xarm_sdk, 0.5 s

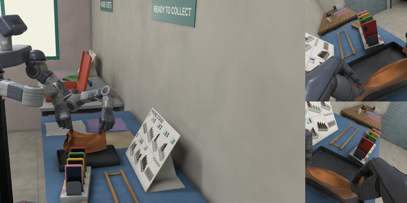R 432 -82 158, 24 14 -96, 51 -86 0, 0, tips 14 40 123, 17 53 124, 7 45 63, -10 43 55, -22 42 50. L 569 -12 130, -23 -15 -96, -51 86 -1, 1, tips 16 -29 124, 19 -44 123, 6 -45 63, -10 -43 55, -22 -42 51. Base. Camera 1176 -1644 820, -19 94 -28, 98 21 4
right.set_servo_cartesian([432.4, -81.7, 157.9, 179.8, -15.9, 31.0])
right.set_gripper_position(0)
right.move_thumb(14.3, 40.1, 123.3)
right.move_index(16.9, 53.2, 124.5)
right.move_middle(6.8, 45.0, 62.9)
right.move_ring(-10.3, 43.4, 55.3)
right.move_little(-22.0, 41.7, 50.2)
left.set_servo_cartesian([569.3, -12.5, 129.7, -179.6, -16.0, -149.5])
left.set_gripper_position(6)
left.move_thumb(16.1, -28.9, 124.5)
left.move_index(18.6, -44.0, 123.3)
left.move_middle(6.5, -45.1, 62.8)
left.move_ring(-10.1, -43.0, 55.5)
left.move_little(-22.0, -41.6, 50.8)
base.move(0.0, 0.0, 0.0)

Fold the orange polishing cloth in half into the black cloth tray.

right.set_servo_cartesian([428.1, -73.0, 169.7, 179.9, -15.8, 30.9])
right.move_thumb(17.2, 53.1, 118.3)
right.move_index(18.9, 40.7, 119.4)
right.move_middle(6.8, 45.0, 63.1)
right.move_ring(-10.4, 43.5, 54.9)
right.move_little(-22.2, 41.7, 50.1)
left.set_servo_cartesian([564.8, -4.1, 139.4, -179.7, -16.2, -149.6])
left.set_gripper_position(0)
left.move_thumb(16.0, -45.7, 119.5)
left.move_index(19.9, -31.6, 117.0)
left.move_middle(6.5, -45.1, 62.9)
left.move_ring(-10.2, -43.9, 55.0)
left.move_little(-21.5, -41.3, 51.0)
base.move(0.0, 0.1, 0.0)
